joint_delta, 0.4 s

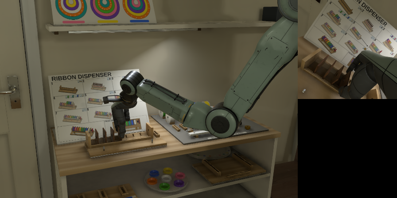R joints -25 21 90 -25 -83 41, 671 192 60, 1 0 -100, 95 -33 1, 30, tips 20 22 149, 19 89 150, 8 54 76, -13 52 68. Torso joints 672. Base. Camera -320 851 542, 74 -61 -28, -64 -77 0

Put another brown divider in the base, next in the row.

R500500500499501501505t500497500i500502500m500500500r500500500 B500500500
